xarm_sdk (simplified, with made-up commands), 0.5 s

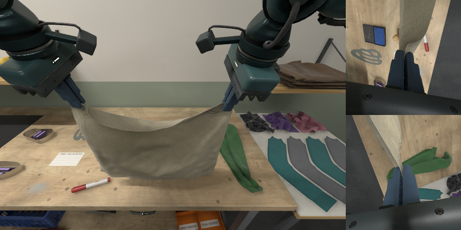R 404 -128 1038, 33 5 -94, 94 0 33, 2. L 399 218 1050, 34 2 -94, -93 18 -33, 2. Base. Head 0 34. Camera 118 0 1204, 83 0 -56, 0 -100 0
right.set_servo_cartesian([403.7, -127.8, 1038.1, 160.6, -2.9, 91.0])
right.set_gripper_position(14)
left.set_servo_cartesian([399.4, 218.3, 1049.7, -160.7, 4.4, -99.1])
left.set_gripper_position(16)
base.move(0.0, 0.0, 0.0)
head.move(0.0, 34.3)

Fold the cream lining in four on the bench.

right.set_servo_cartesian([400.6, -129.6, 1041.4, 159.9, 0.6, 90.8])
right.set_gripper_position(0)
left.set_servo_cartesian([396.0, 218.4, 1044.8, -160.8, 4.4, -99.1])
left.set_gripper_position(0)
base.move(-0.2, 0.0, 0.0)
